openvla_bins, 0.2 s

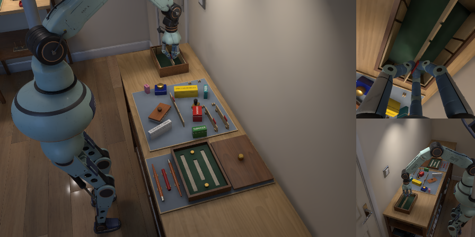R -33 -323 1660, -1 72 69, 97 -17 19, 0, tips 0 -9 147, 7 5 147, -5 5 146. Base. Camera 952, -3 -74 -67

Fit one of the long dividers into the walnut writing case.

128 134 134 128 128 128 0 128 128 128 128 128 128 128 128 128 128 128 128
